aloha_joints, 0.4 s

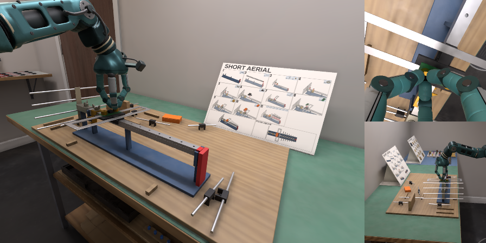R joints -15 25 80 -15 -68 -157, 573 106 146, 0 1 -100, -99 13 0, 5, tips 0 -10 153, 10 6 152, -9 5 152. Torso joints 797. Base. Camera 244 -362 315, 78 50 -38, 56 -83 5
[-0.262, 0.443, 1.401, -0.262, -1.193, -2.733, 0.03, 0.000, -0.010, 0.153, 0.010, 0.006, 0.152, -0.009, 0.005, 0.152, 0.797, 0.000, 0.000, 0.000]

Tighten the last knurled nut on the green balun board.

[-0.347, 0.623, 1.065, -0.686, -1.567, -1.751, 0.04, 0.000, -0.012, 0.152, 0.010, 0.005, 0.153, -0.010, 0.005, 0.152, 0.797, 0.000, 0.000, 0.000]
